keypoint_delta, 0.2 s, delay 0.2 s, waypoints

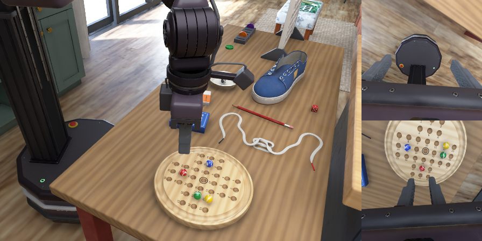R 21 364 400, 0 100 0, -5 0 -100, 26. L -81 250 955, 0 100 0, -5 0 -100, 110. Camera 474, 2 62 78, 100 -4 0

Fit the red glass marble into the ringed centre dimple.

R500518500499501500499501500 L499518500
